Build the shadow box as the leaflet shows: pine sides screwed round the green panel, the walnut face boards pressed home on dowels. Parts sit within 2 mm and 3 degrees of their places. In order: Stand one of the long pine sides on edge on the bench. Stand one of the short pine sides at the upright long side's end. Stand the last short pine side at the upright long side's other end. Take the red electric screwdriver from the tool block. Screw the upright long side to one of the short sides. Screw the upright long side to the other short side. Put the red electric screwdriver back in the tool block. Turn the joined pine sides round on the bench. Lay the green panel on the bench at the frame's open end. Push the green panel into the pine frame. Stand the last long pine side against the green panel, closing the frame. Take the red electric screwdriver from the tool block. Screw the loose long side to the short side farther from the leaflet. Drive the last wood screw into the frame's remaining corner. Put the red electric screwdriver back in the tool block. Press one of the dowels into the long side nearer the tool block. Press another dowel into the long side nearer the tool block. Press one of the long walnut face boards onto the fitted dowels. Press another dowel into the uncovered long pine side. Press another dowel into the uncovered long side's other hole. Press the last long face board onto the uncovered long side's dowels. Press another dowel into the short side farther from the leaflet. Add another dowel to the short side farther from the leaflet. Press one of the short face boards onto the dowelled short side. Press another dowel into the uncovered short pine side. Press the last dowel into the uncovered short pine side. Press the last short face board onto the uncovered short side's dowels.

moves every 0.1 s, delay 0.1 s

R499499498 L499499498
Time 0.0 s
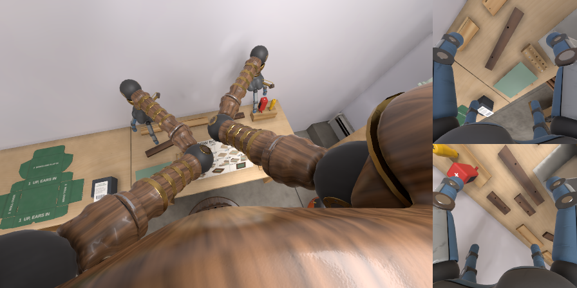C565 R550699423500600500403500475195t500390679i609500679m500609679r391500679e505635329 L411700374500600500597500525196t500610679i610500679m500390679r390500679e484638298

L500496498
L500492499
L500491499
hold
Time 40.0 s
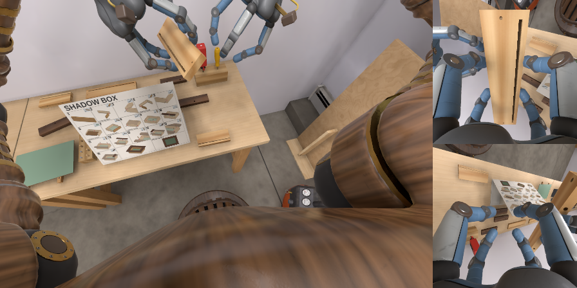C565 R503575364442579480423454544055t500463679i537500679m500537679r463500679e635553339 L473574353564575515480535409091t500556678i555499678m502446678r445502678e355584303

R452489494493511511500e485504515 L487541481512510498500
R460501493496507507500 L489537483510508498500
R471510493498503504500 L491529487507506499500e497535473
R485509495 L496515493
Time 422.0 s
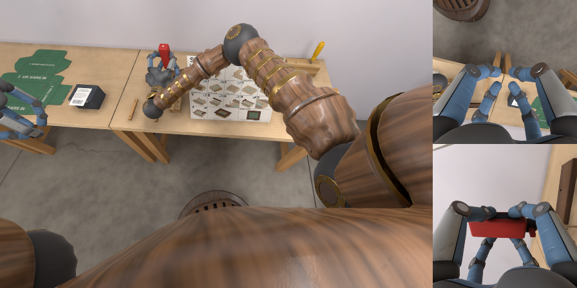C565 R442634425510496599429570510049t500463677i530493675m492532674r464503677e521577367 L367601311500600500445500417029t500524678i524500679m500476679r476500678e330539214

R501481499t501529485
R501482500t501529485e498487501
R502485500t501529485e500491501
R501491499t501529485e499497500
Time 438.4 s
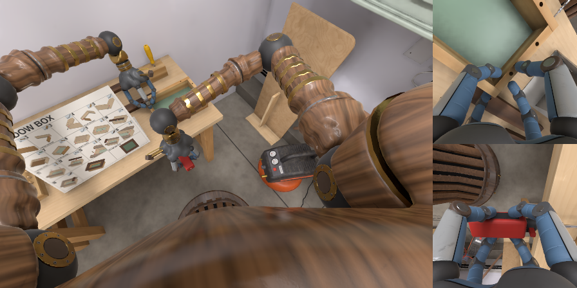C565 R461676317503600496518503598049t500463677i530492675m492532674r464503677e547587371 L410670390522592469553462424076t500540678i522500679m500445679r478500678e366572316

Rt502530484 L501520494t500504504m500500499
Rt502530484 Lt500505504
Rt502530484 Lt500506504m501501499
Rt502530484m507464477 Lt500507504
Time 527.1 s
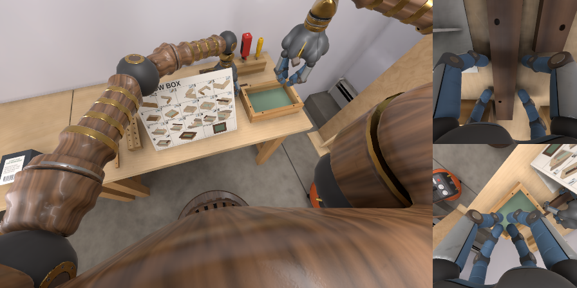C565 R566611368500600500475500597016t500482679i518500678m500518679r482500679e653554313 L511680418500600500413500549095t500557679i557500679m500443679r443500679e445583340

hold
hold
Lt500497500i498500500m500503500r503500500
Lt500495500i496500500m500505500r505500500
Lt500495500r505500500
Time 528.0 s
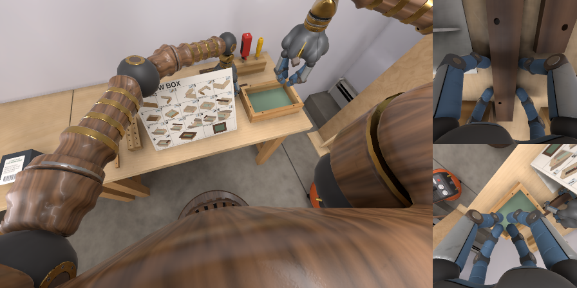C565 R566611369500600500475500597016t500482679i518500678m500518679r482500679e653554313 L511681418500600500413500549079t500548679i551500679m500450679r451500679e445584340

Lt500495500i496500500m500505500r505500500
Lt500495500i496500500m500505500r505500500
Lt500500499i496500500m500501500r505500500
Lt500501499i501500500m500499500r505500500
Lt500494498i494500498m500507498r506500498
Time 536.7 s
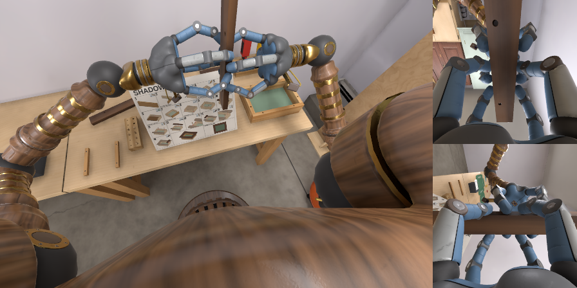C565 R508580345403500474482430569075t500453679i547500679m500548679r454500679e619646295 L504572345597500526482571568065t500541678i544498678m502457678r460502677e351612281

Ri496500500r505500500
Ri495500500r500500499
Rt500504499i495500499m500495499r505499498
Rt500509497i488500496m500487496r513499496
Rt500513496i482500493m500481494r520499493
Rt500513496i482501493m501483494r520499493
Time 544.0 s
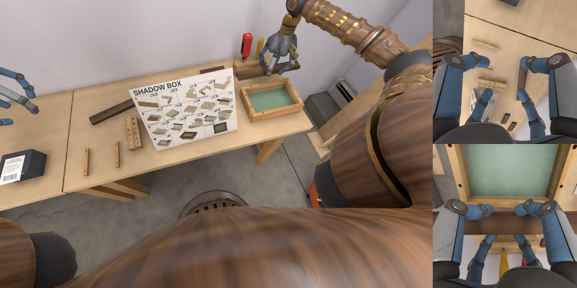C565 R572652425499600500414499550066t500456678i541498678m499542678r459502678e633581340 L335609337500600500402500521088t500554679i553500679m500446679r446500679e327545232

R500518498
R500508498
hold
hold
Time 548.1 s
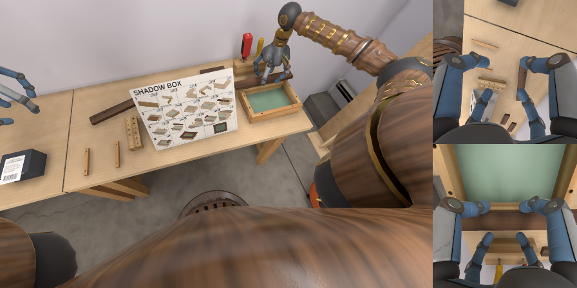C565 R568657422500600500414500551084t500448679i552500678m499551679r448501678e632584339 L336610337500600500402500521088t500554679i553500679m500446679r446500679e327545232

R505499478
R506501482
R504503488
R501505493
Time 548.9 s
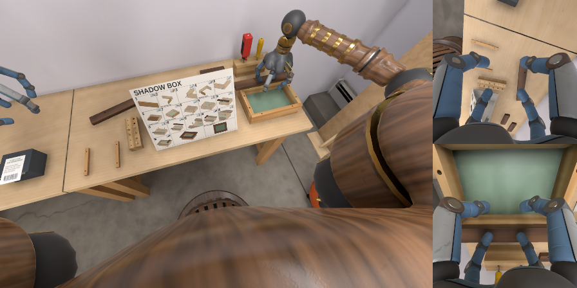C565 R570659413499600501414499551085t500447679i553500679m500552678r447500678e638587333 L336610337500600500402500521088t500554679i553500679m500446679r446500679e327545233

R502518495m500501501
R502520495
R502521495
R503521495m501500502
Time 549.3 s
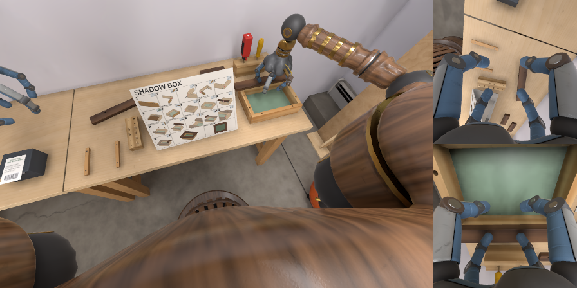C565 R570661413499600504414497550086t500447679i553500679m499553677r446500677e640588332 L336610338500600500402500521088t500554679i553500679m500446679r446500679e328545234

R503521494m502501503r502500502
Rm502500503
Rr502499503
Rm502500504
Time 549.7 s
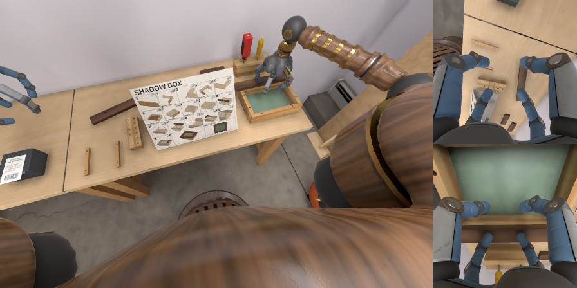C565 R571661413498600506414496550087t500447679i553500679m499554677r446501677e640589331 L336610338500600500402500521088t500554679i553500679m500446679r446500679e328545234

hold
R502521495m502499504r502498503
R502522495m503499503
R502523495r503498503
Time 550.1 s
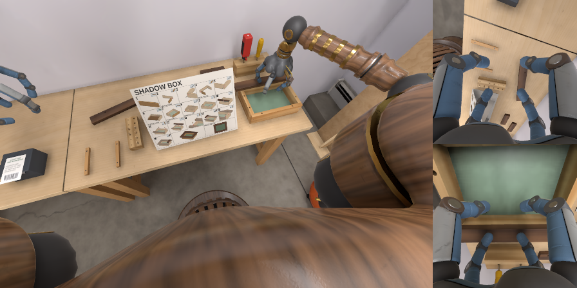C565 R571661413498600506414495550086t500447679i553500679m499553678r447501678e641589331 L336610338500600500402500521088t500554679i553500679m500446679r446500679e328545235

R502524495
R501525495m502499503r502498503
hold
Rr501498503
R502525494
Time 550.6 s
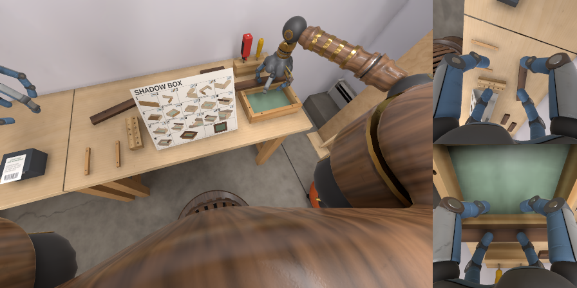C565 R571661414498600507414495550085t500447679i553500679m500553679r447500679e641589331 L336610338500600500402500521088t500554679i553500679m500446679r446500679e328545235

Rm502500503
R502524495
R502516496
R501507497
R500498500r501497502
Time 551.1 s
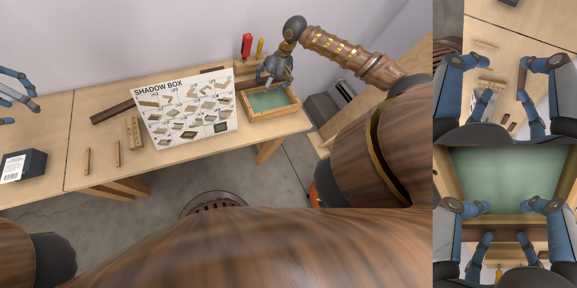C565 R571660413499600505414496550086t500447679i553500679m500553680r448501680e640588331 L336610338500600500402500521088t500554679i553500679m500446679r446500679e327545234

R500489501e492487514
R500481500r500497500
R500478499m499500498r499501498
R500483499m498500498r499502498
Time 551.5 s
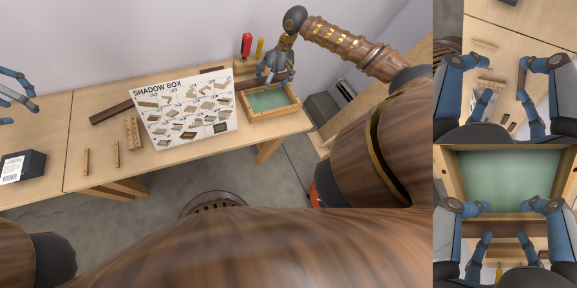C565 R570654413500600500414499550085t500447679i553500679m502552681r448498681e639583333 L336609337500600500402500521088t500554679i553500679m500446679r446500679e327544232

R501489499
Rm499501499r499501499
R500499500
hold
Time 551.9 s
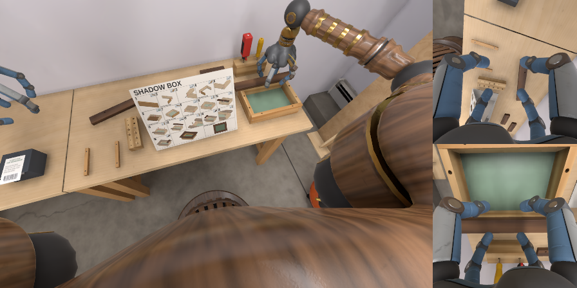C565 R570651413500600500414500550086t500447679i553500679m500553679r448500679e639582333 L336609337500600500402500521088t500554679i553500679m500446679r446500679e327545233

hold
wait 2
R501501499
hold
hold
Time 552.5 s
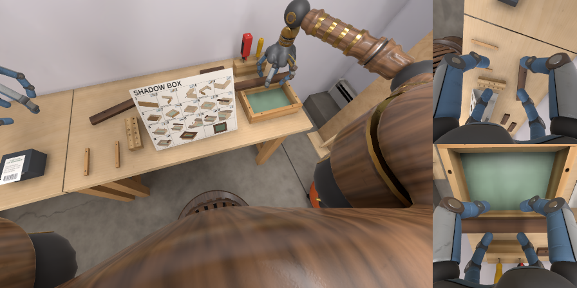C565 R570651413500600500414500550086t500447679i553500679m500553679r447500679e638582334 L336609337500600500402500521088t500554679i553500679m500446679r446500679e327545233

hold
R513506502
R524513505
R528514506e505504493
R526512506e504503494
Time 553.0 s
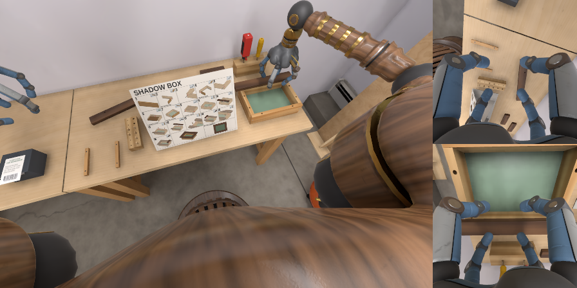C565 R575654414500600500414500551086t500447679i553500679m500553679r447500679e640584332 L336610337500600500402500521088t500554679i553500679m500446679r446500679e327545233

R517509503e502504496
R505508501e499503500
R500507500
R500507499
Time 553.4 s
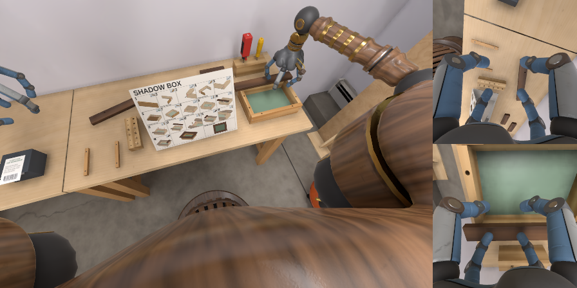C565 R582659416499600500414500550086t500447679i553500679m500553679r447500679e641585329 L335609337500600500402500521088t500554679i553500679m500446679r446500679e327545233

R500507497
R501507496
R501511496
R501514495
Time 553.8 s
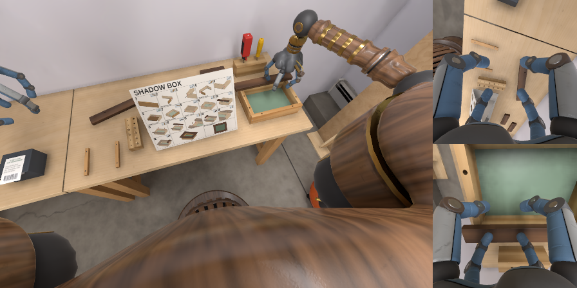C565 R583661416500600501414499551086t500447679i553500679m500554678r447500678e642587329 L336610337500600500402500521088t500554679i553500679m500446679r446500679e327545233

R502517494m501499501r501500501
R502520494
R502521494r502500502
R502522494m502499502
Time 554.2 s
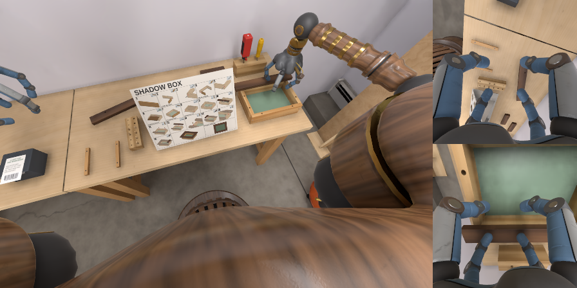C565 R583661417499600505414497551086t500447679i553500679m499554677r446500677e643588327 L336610338500600500402500521088t500554679i553500679m500446679r446500679e328545234

Rm502498503r503500503
hold
Rm503498504
Rr503499503
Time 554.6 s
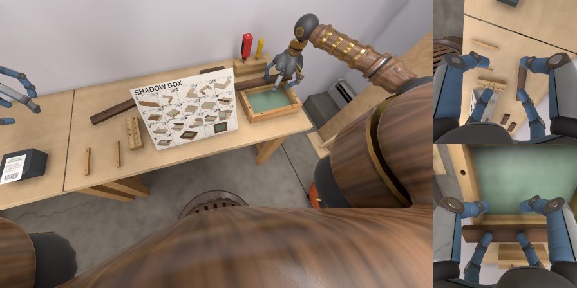C565 R583661417499600506414496550087t500447679i553500679m499554677r446500678e643588327 L336610338500600500402500521088t500554679i553500679m500446679r446500679e328545235

R502522494
R502523494r503499503
R502524494m503498503
R502525494
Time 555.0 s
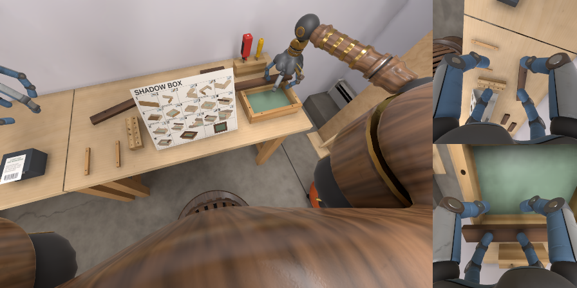C565 R583661417498600507414495550086t500447679i553500679m500554679r447500679e644588327 L336610338500600500402500521088t500554679i553500679m500446679r446500679e328545235

R501526494r503499502
hold
hold
R502517495
R501507496
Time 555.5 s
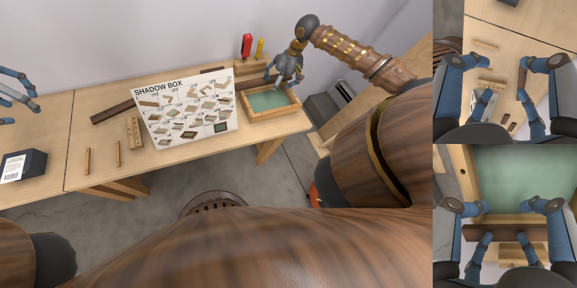C565 R583661417498600507414495550086t500447679i553500679m500553679r447500679e644588327 L336610338500600500402500521088t500554679i553500679m500446679r446500679e328545235

R500498499m503497502e491490516
R499490501e492485516
R499482500m502498500
R500478499m499501498r499500498
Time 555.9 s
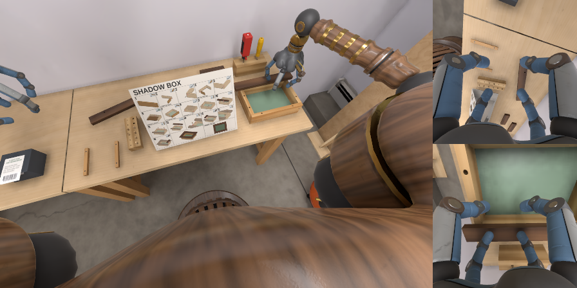C565 R582657416499600501414499551084t500447679i553500679m502551681r449500681e642583329 L335609337500600500402500521088t500554679i553500679m500446679r446500679e327544232

R501482498m498502498r498500498
R500489498m498502498
R500495499
hold
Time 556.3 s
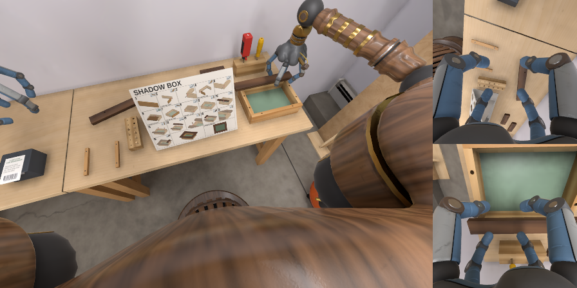C565 R582651416500600500414500551085t500447679i553500679m501552679r448500679e642581330 L336609337500600500402500521088t500554679i553500679m500446679r446500679e327544233

hold
hold
R491497490500499500500t500503500i498500500m500497500r503500500
R480493480500497500500t500509500i492500500m500492500r508500500
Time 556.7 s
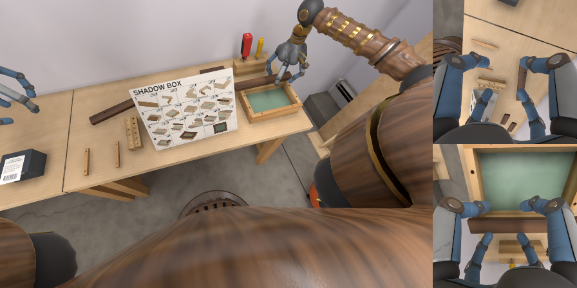C565 R582651415500600500414500550085t500447679i553500679m500553679r448500679e642581329 L336609337500600500402500521088t500554679i553500679m500446679r446500679e327545233

R471489472501495500500t500512500i488500500m500488500r512500500e500496501
R465487467500494500500t500512500i488500500m500488500r512500500e499497502
R463487465500494500500t500512500i488500500m500488500r512500500e496499505
R462487465499494500500t500512500i488500500m500488500r512500500e496496507
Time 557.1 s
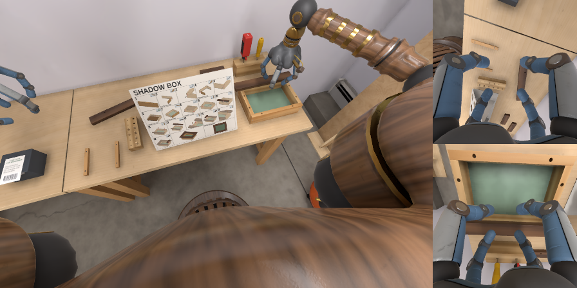C565 R570647405500600501411500545062t500460679i542500679m500542679r459500679e642580329 L336609337500600500402500521088t500554679i553500679m500446679r446500679e327545233

R462487465499494501500t500512500i488500500m500488500r513500500
R462487465499494501500t500512500i488500500m500487500r513500500
R462487464499494501500i487500500m500487500r512500500
R462488465499493500500t500506499i494500499m500494499r507500499e486497517
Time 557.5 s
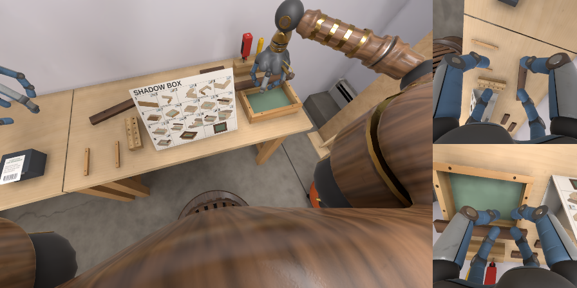C565 R551640388500600501406500535029t500477679i527500679m500525680r475500680e639579333 L336609337500600500402500521088t500554679i553500679m500446679r446500679e327545233

R461489466499493500500i494500499m500495499r505500499e484493520
R460489467499492501500t500504498i495500497m500495497r505500497
R459491469499491501500t500501500i498500500m500498500r501500500
R457493471499490500500t500502499i497500498m500497498r504500498
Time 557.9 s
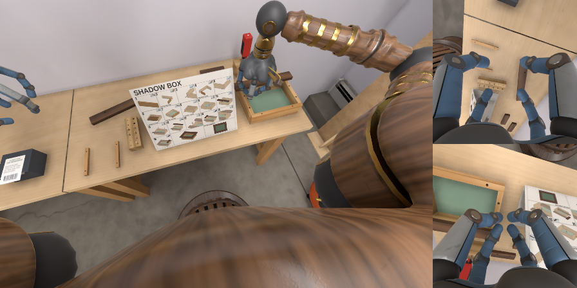C565 R534635374500600501403500524016t500482678i518500678m500518678r483500678e631577343 L336610337500600500402500521088t500554679i553500679m500446679r446500679e327545233

R456494472499488500500t500506497i491500495m500491495r510500495e465497530
R455496474500487501500t500500501i500500501m500501501r499500501e462496529
R454498476500487501500t500501500i499500500m500499500r501500500
R452499477499485501500t500505497i493500496m500493496r507500496
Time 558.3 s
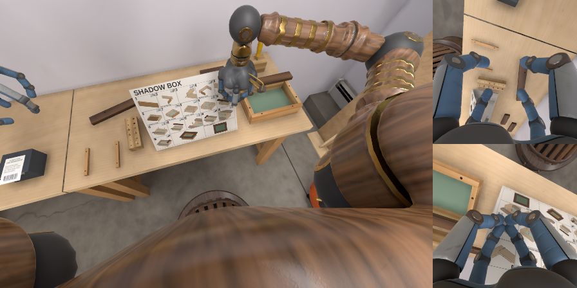C565 R516633363500600501400500509008t500485677i514500675m500514676r487500676e619575353 L336610337500600500402500521088t500554679i553500679m500446679r446500679e327545233

R452501480499484501500t500498501i503500502m500503502r496500502
R452503482500484501500e449501523
R452503483500483501500e447497521
R451503484500483501500
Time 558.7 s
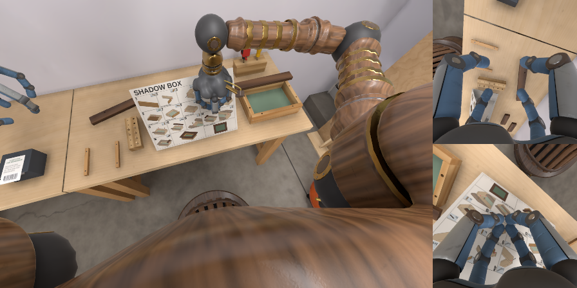C565 R492634354500600500402500482014t500483678i517500678m500517678r483500678e591575367 L336610337500600500402500521088t500554679i553500679m500446679r446500679e328545233

R451504484500483501500
R452504484500483501500
R452504484500483501500e447499508
R451504484500482501500
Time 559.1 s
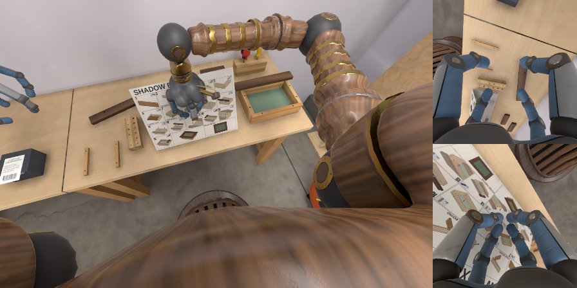C565 R469636347500600500410500457016t500482679i518500679m500518679r482500679e567574373 L336609337500600500402500521088t500554679i553500679m500446679r446500679e328544233

R451504484501482501500
R451504484501483501500
R451504484500483501500e448500496
R452504485500483501500e451498494
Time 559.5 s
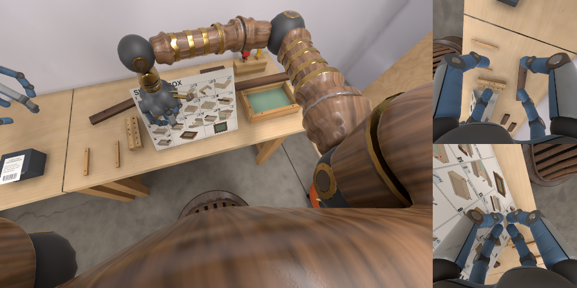C565 R447638340501600500425501434016t500482679i518500679m500518679r482500679e542574372 L336609337500600500402500521088t500554679i553500679m500446679r446500679e328544233

R452505485500483501500e450498491
R451507486500484501500e450501488
R451509488501485502500e453503486
R453513490501486502500e456506484
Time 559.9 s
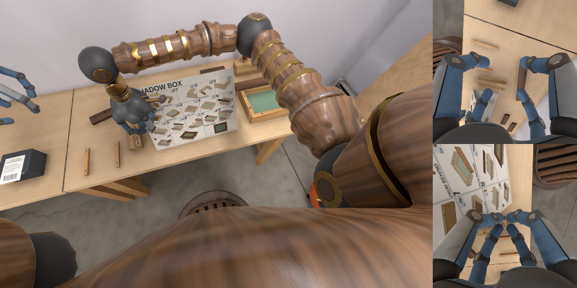C565 R428641335501600499442500419016t500482679i518500679m500518679r482500679e525574369 L336610337500600500402500521088t500554679i553500679m500446679r446500679e328544233

R460522496500490501500e463510484
R468531502500494501500e473514486
R480538505e484520489
R490540505e492521492
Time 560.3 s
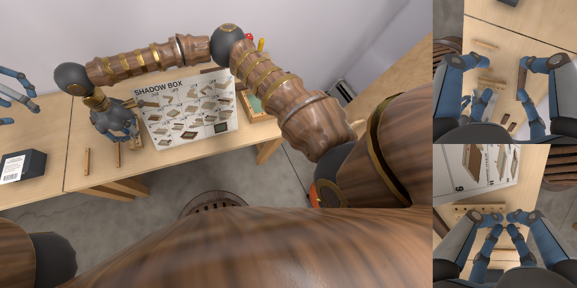C565 R408652333501600499456500410016t500482679i518500679m500518679r482500679e507580361 L337610337500600500402500521088t500554679i553500679m500446679r446500679e328544233

R497534503501500502500e498518495
R501525501e500514497
R502513500
hold
